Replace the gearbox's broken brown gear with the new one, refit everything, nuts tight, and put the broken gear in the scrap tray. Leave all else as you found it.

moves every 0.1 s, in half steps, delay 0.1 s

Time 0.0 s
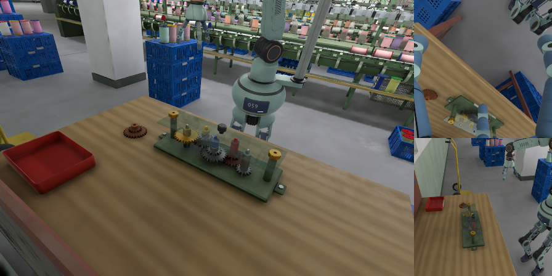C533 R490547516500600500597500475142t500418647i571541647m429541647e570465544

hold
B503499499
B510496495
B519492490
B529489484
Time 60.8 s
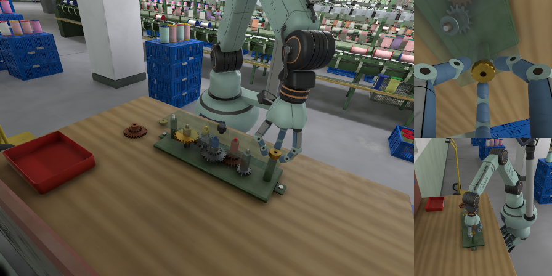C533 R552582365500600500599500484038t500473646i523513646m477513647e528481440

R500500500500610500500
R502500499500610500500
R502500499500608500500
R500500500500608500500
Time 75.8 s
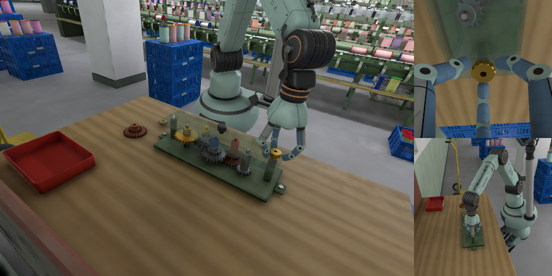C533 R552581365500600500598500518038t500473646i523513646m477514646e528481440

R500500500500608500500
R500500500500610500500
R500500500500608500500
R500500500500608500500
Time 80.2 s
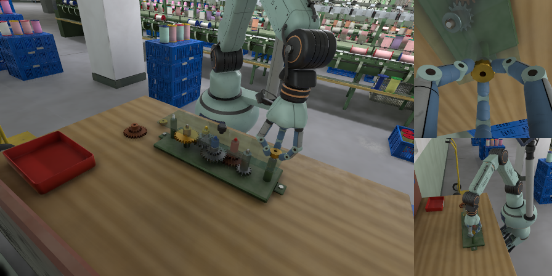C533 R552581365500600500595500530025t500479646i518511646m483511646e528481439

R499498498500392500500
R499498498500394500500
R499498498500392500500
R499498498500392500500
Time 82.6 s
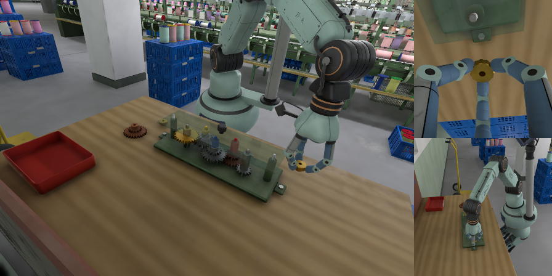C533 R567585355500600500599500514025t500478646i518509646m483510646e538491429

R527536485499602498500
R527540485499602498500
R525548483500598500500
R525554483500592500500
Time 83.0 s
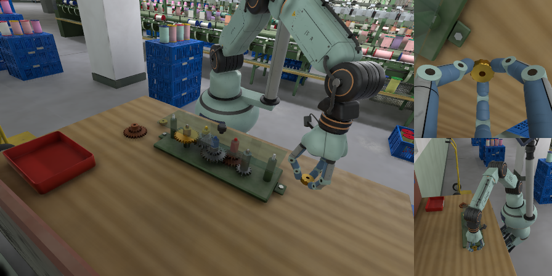C533 R573594351500600500581500442025t500478646i518509646m483510646e542498424

R518550490499566498500
R509542495499538498500
R502530499
R500520500500504500500
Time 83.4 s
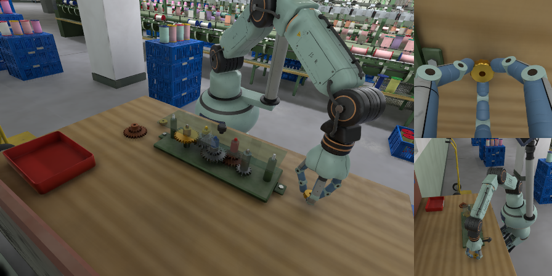C533 R577604349500600500550500413025t500478646i518509646m483510646e544504420

R500510500
R500502500
hold
hold
R500502500t500512495i487492493m511491494
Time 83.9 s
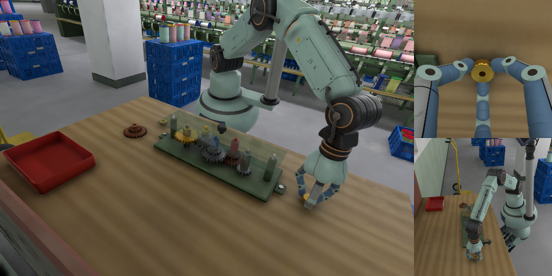C533 R577606349500600500549500413025t500478646i518509646m483510646e545505420

R500504500t500499500i499500500m501500500
Rt500498500i502501500m498501500
R498500501t500496500i503502500m497502500
R498482501t500493500i507504500m493504500
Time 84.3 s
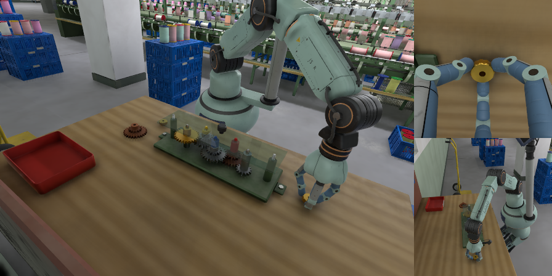C533 R577606349500600500549500413030t500476647i520511646m481511646e545505420

R498458501t500493500i508505500m492504500
R487434509500508500500t500496500i505503500m494503500
R470418521500516500500
R458416531500522500500m499500501
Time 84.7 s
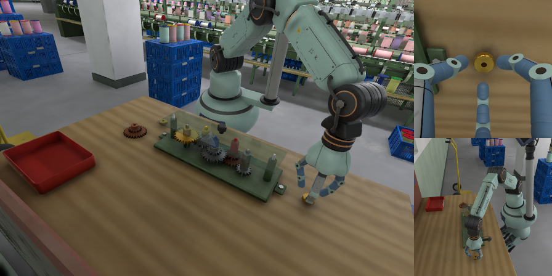C533 R575596351500600500546500411045t500469647i526515646m474515646e541497425

R448416538500526500500
R443420541501528502500
R442422543501532502500
R439428545501534502500
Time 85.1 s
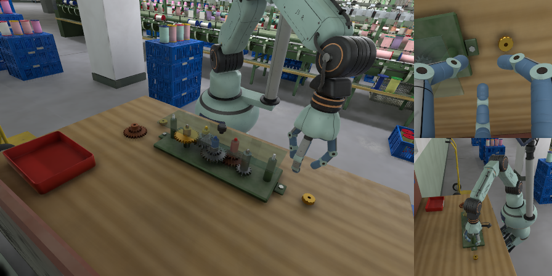C533 R563578359500600500527500404045t500470647i526515646m473515647e533483437

R436434545500534500500
R433436548500536500500
R431440549503536500500
R428448552503536500500
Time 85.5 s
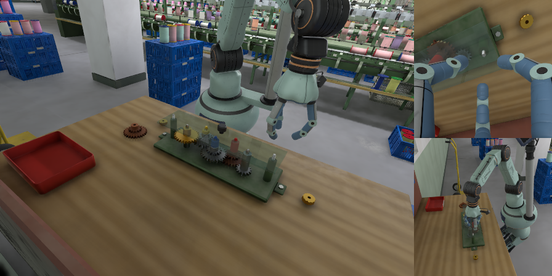C533 R549563370500600499500499400045t500470647i526515646m473515647e524473451

R427456553501536502500
R421468556501536502500
R420484557501534502500
R425514554501532502500
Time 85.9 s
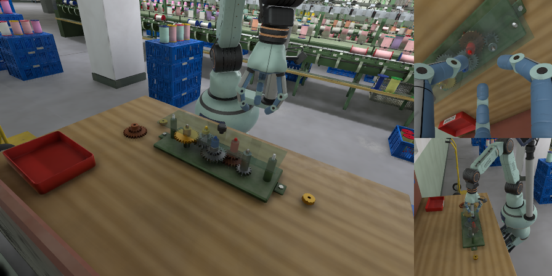C533 R532555382500600500473500404045t500470647i526515646m473515647e518467466

R433542548501530502500
R451566535501524502500
R469578522500520500500
R484574512500516500500
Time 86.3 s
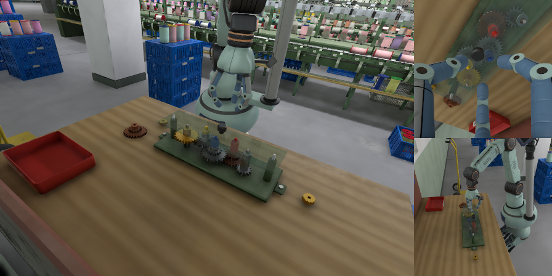C533 R520565391500600500454500411045t500470647i526515646m473515647e516466469

R493560504501512502500
R498542501
R498526501500504500500
R498512501
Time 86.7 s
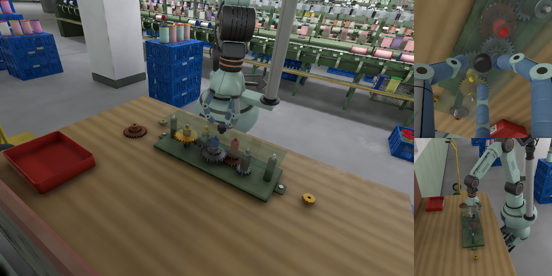C533 R518577392500600501447500415045t500470647i526515646m473515647e516468465

hold
hold
hold
R503508500t500505500i496499501m505497500
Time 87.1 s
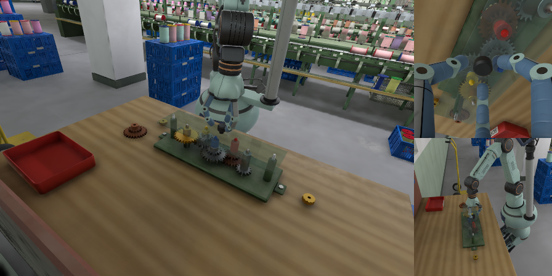C533 R518578392500600500446500416045t500470647i526515646m473515647e515468464

R503516500
R500522500t500505500i496498500m505497499
R500522500t500505500i495497500m506497500
R500516500t500505500i495497500
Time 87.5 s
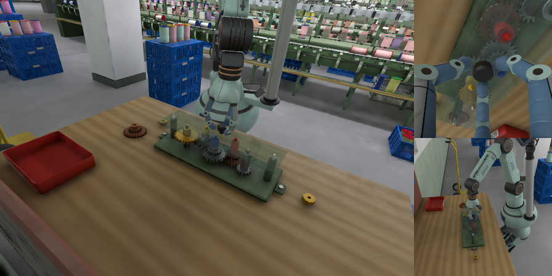C533 R518582392500600500447500415034t500476647i522513647m479512647e515469462

R500510500t500505500m505498500
Rt500505500i495497500m505497500
Rt500505500i495497500m505497500
Rt500499500i495497500m501500500
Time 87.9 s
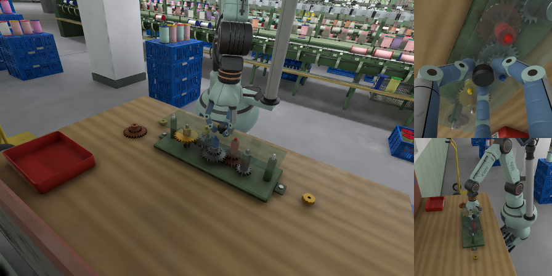C533 R518583392500600500447500416025t500480647i518510648m483510648e515469462

Rt500506497i493496496m507496496
Rt500515493i483490490m519489489
Rt500523488i474485482m528484481
Rt500524487i473484481m529483480
Ri473484481
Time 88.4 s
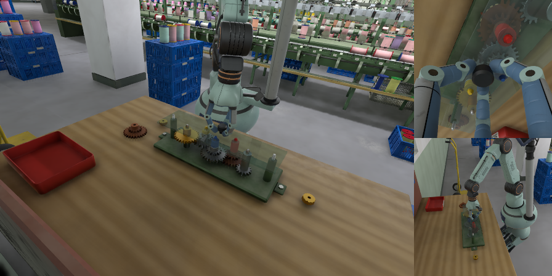C533 R518584392500600500447500416021t500482646i516509646m485509646e515469461

R500498500
R500488500
R500474500
R499456498
R496446493
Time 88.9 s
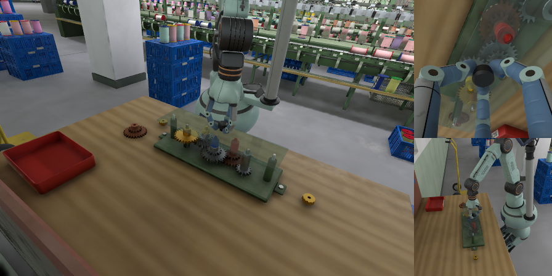C533 R518579392500600500446500416021t500482646i516509646m485509646e516468464

R483460472
R467482447
R454504429
R449518420
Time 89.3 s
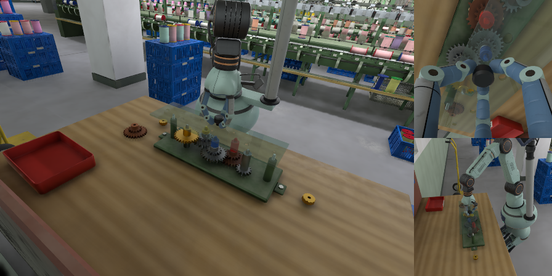C533 R512574382500600501447501416021t500482646i516509646m485509646e514470458

R449526417
R448532416
R447534418
R450536421
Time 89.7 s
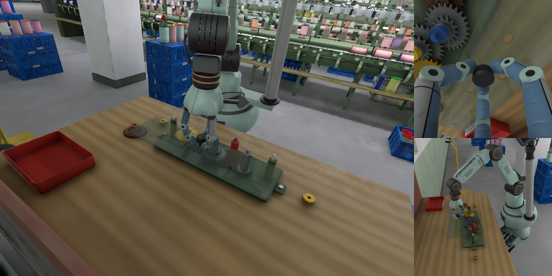C533 R500581364501600501447501416021t500482646i516509646m485509646e510481441

R451540423
R451544423
R453548424
R454550426
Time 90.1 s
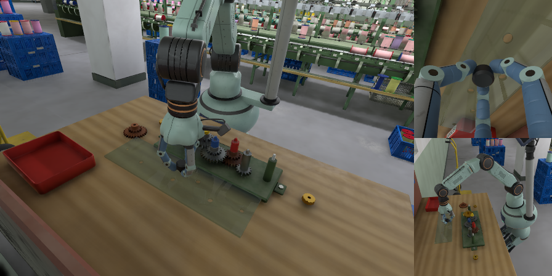C533 R490590347501600501447501415021t500482646i516509646m485509646e505496426

R460550436
R469548450m527482480
R482544468
R491538484
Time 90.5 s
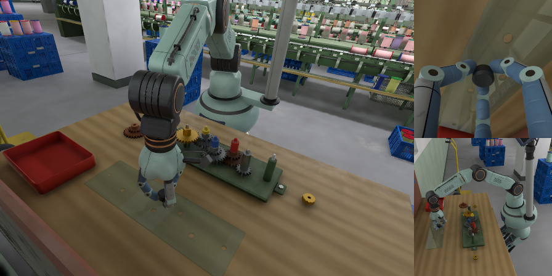C533 R483601336501600501447501415021t500482646i516509646m484509646e501512416

R496526493
R499516498
R500508500498500501500
hold
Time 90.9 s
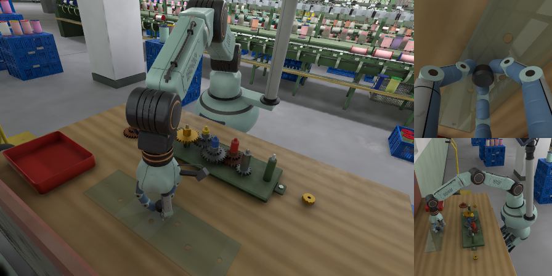C533 R482606335500600500447500415021t500482646i516509646m485509646e501515415

hold
Rt500512495i486491492m515490492
Rt500499500i499500500m501500500
Rt500498500i502501500m498501500
R500498500t500496500i503502500m497502500
R500482500t500490500i509505500m490505500
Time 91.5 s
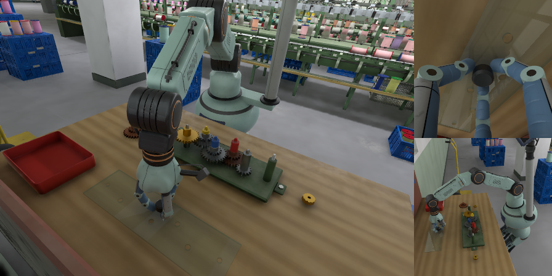C533 R482605335500600500447500415026t500479647i518511647m482510647e501515415

R500462500500498500500t500489500i510506500m489506500
R500444503500492500500t500493500i507504500m492504500
R502436511500482500500t500498500m497502500
R506438534500464500500
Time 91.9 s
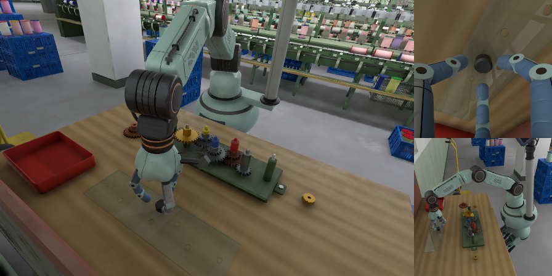C533 R482595336500600500453500412046t500469647i526515647m473515647e501509418

R509442562500446500500
R512446580502430499500
R512452587502418499500
R512458590503410500500
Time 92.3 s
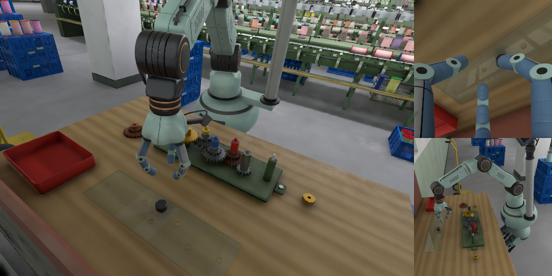C533 R485583352500600499502499400046t500469647i527515646m473515647e504491432

R513462594503404500500
R515464599503400500500
R515470599502400499500
R515478599502402499500
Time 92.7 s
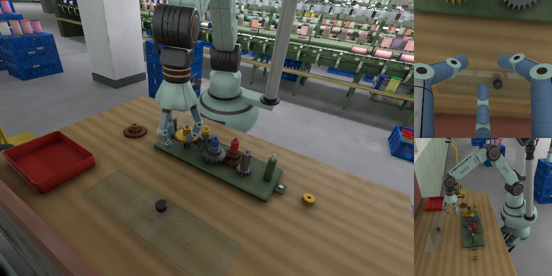C533 R488575373500600499569499427046t500469647i527515646m473515647e507476450

R513488597503410500500
R513504594503422500500
R513518584503432500500
R509532562503450500500
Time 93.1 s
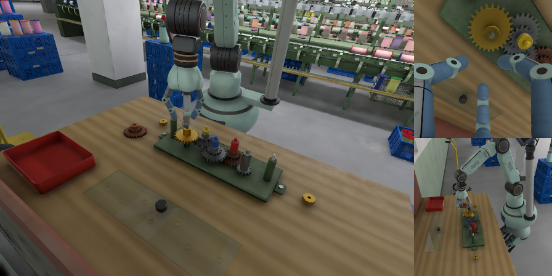C533 R491576394500600500598500479046t500469647i527515646m473515647e510468465

R505540536500466500500
R503536516500480500500
R500524506
R500512500500498500500
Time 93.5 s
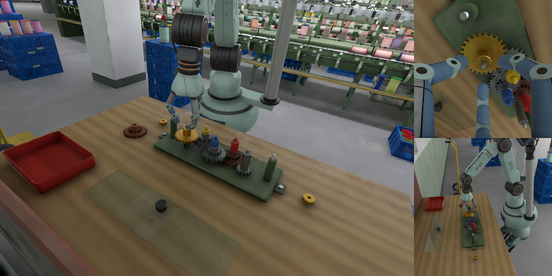C533 R491583399500600500600500496046t500469647i527515646m473515647e510468465

R500504500
hold
hold
R500508500t500505500i496498500m505497500
R500516500
